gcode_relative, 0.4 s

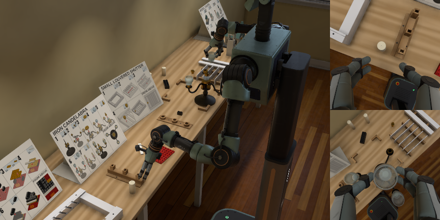R 482 -541 324, 32 -23 -92, -63 -78 -2, 45, tips 0 -32 145, 12 31 147, -12 30 147. L 420 398 128, 31 14 -94, 32 -95 -4, 63, tips 0 41 145, 12 -39 147, -12 -39 146. Base. Camera -363 1670 1424, 39 -74 -54, -88 -47 0

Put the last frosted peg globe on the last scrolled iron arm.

T1 G91 G1 X39.2 Y-49.3 Z-49.7 A0.0 B1.4 C-6.0 S30.6
T2 G91 G1 X0.4 Y-0.1 Z-0.1
